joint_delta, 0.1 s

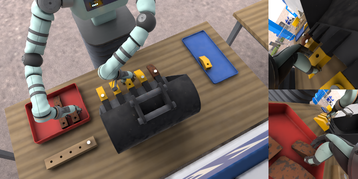R joints 19 43 -5 72 117 -111 -57, 411 -379 39, 0 0 -100, 0 100 0, 39, tips 13 12 104, 21 64 105, 5 64 105. L joints 84 -5 -102 58 -135 122 -51, 385 -39 65, -4 -1 -100, 0 -100 1, 33, tips 12 -15 105, 17 -60 105, 3 -61 105. Torso joints 343. Base. Camera 895 -206 1051, -41 16 -90, 44 90 -4

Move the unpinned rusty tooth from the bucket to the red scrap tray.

R502537495549549481556510t500496500i500505500m500505500 L502500500495500498496485t502478494i500513497m500508498 B500500500
